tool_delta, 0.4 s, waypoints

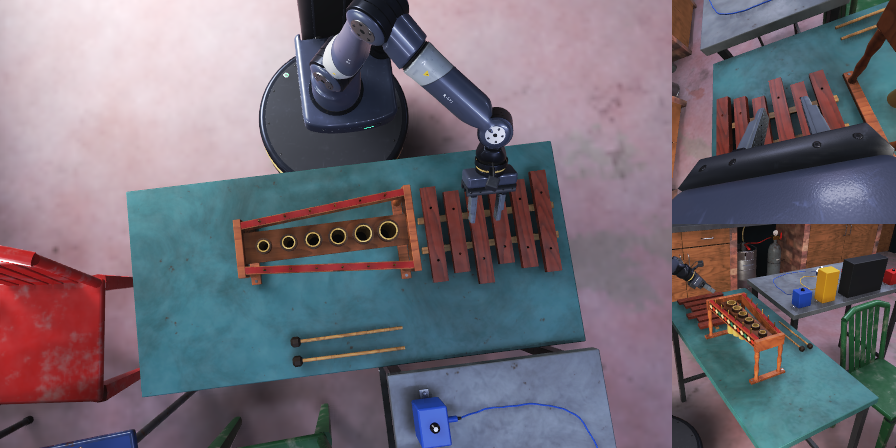R 354 1132 143, 8 66 -75, -99 -1 -11, 49. Base. Camera 1306, 0 99 11, 100 0 0

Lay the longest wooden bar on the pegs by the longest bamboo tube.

R421471575501500500500
